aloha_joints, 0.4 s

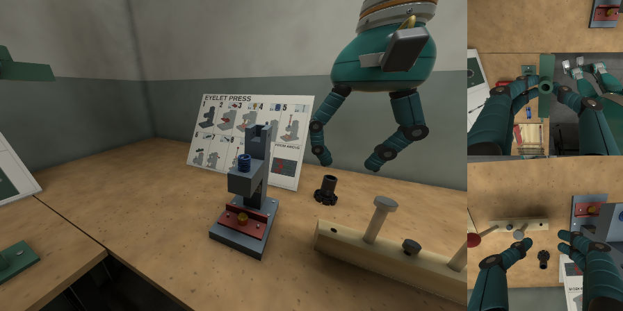R joints 108 58 -81 115 96 -82 4, 428 -106 194, -1 0 -100, 26 97 0, 40, tips 0 -29 146, 12 28 147, -12 28 147. L joints 99 106 -60 130 115 -95 122, 339 330 313, -1 1 -100, -31 -95 -1, 14, tips 0 16 145, 12 -15 146, -12 -15 146. Torso joints 433. Base. Head 11 23. Camera 194 18 283, 90 17 -39, 19 -98 0
[1.736, 1.857, -1.042, 2.267, 2.002, -1.652, 2.126, 0.11, 0.000, 0.016, 0.145, 0.012, -0.015, 0.146, -0.012, -0.015, 0.146, 1.884, 1.019, -1.414, 2.005, 1.683, -1.430, 0.074, 0.31, 0.000, -0.029, 0.146, 0.012, 0.028, 0.147, -0.012, 0.028, 0.147, 0.433, 0.000, 0.000, 0.000, 0.191, 0.401]

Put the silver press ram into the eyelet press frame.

[1.734, 1.854, -1.044, 2.264, 2.000, -1.653, 2.125, 0.00, 0.000, -0.005, 0.134, 0.012, 0.004, 0.138, -0.012, 0.004, 0.138, 1.787, 1.190, -1.452, 2.088, 1.615, -1.369, -0.029, 0.31, 0.000, -0.029, 0.146, 0.012, 0.028, 0.147, -0.012, 0.028, 0.147, 0.434, 0.000, 0.000, 0.000, 0.191, 0.401]
